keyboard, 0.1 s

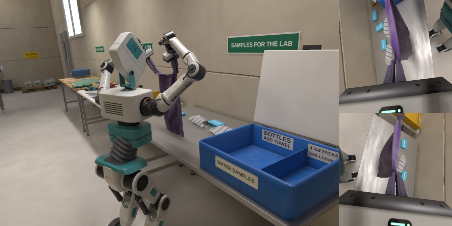R 30 192 1646, 11 82 56, 77 -43 48, 4. L -118 214 1883, 51 86 -4, -77 43 -48, 5. Base. Camera 687, -2 28 96, 100 7 0

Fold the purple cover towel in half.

R> a8 r3 s10 x2 L> a7 r2 s10 x2
